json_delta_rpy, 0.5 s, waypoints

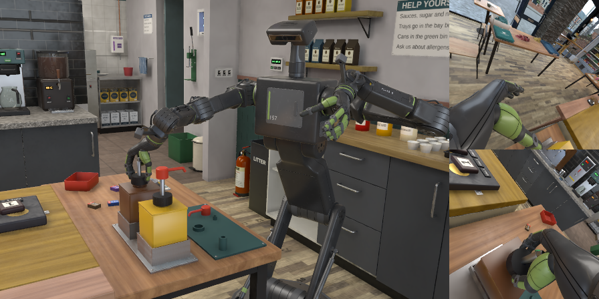R 657 -201 188, 0 0 -100, 11 -99 0, 48, tips 15 14 124, 24 77 125, 5 77 125, -10 43 56, -22 42 51. L 457 313 413, 73 -51 -45, -47 -86 21, 96, tips 15 12 123, 21 -106 124, 4 -106 125, -13 -107 122, -28 -104 102. Base. Camera 1509 837 613, -76 -61 -24, -63 78 2

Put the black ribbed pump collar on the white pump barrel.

{"right": {"position": {"x": 0.4, "y": -0.1, "z": -2.7}, "rotation": {"roll": -0.3, "pitch": 0.1, "yaw": 13.1}, "grip": 0.69, "thumb": {"thumb_x": -0.2, "thumb_y": -8.1, "thumb_z": 0.0}, "index": {"index_x": 0.1, "index_y": 9.9, "index_z": 0.0}, "middle": {"middle_x": 0.4, "middle_y": 9.9, "middle_z": 0.3}, "ring": {"ring_x": 0.0, "ring_y": -2.0, "ring_z": 3.0}, "little": {"little_x": 0.0, "little_y": -1.0, "little_z": 2.0}}, "left": {"position": {"x": 0.9, "y": -0.7, "z": -0.2}, "rotation": {"roll": 0.0, "pitch": -0.1, "yaw": -0.1}}}
